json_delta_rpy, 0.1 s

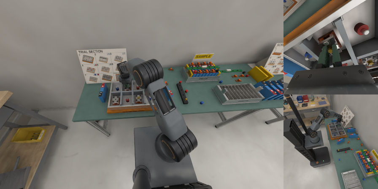R 544 241 92, -2 -1 -100, -34 -94 1, 12. Base. Head -5 56. Camera 11 161 718, 56 -5 -83, -9 -100 0

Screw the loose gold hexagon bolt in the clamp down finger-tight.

{"arm": {"position": {"x": 0.1, "y": 0.4, "z": -0.1}, "rotation": {"roll": -0.1, "pitch": 0.0, "yaw": -12.1}, "grip": 0.00}}
